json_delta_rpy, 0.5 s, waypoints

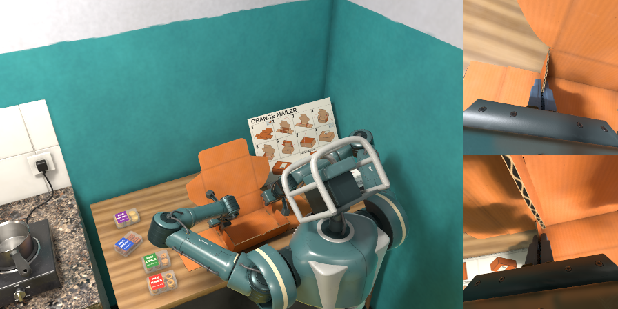R 495 -103 60, 55 -1 -84, 3 100 1, 3. L 504 132 58, 55 -1 -84, -3 -100 0, 3. Base. Camera -595 666 1252, 71 -40 -58, -51 -86 -3

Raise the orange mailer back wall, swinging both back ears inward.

{"right": {"position": {"x": -17.4, "y": -1.1, "z": -27.5}, "rotation": {"roll": -0.1, "pitch": 11.7, "yaw": 0.1}}, "left": {"position": {"x": -17.1, "y": 0.2, "z": -27.0}, "rotation": {"roll": 0.3, "pitch": 12.0, "yaw": 0.1}}, "base": {"forward": -0.5, "left": -0.4, "turn_left": 0.0}}
